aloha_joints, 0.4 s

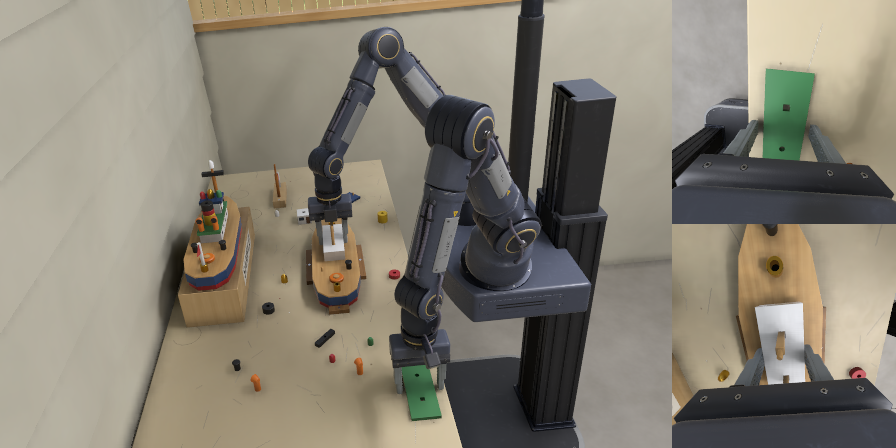R joints -20 39 -3 108 -26 41 129, 427 -90 73, 0 0 -100, -100 1 0, 53. L joints 15 25 -31 126 -7 18 55, 281 399 14, 0 0 -100, 100 1 0, 72. Torso joints 507. Base. Camera 422 1259 914, 0 -86 -51, -100 5 -8
[0.257, 0.432, -0.541, 2.204, -0.127, 0.319, 0.962, 0.66, -0.355, 0.688, -0.061, 1.886, -0.451, 0.723, 2.250, 0.48, 0.507, 0.000, 0.000, 0.000]

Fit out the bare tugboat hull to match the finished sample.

[0.261, 0.434, -0.538, 2.204, -0.126, 0.318, 0.960, 0.40, -0.353, 0.698, -0.065, 1.888, -0.455, 0.711, 2.251, 0.62, 0.507, 0.000, 0.000, 0.000]
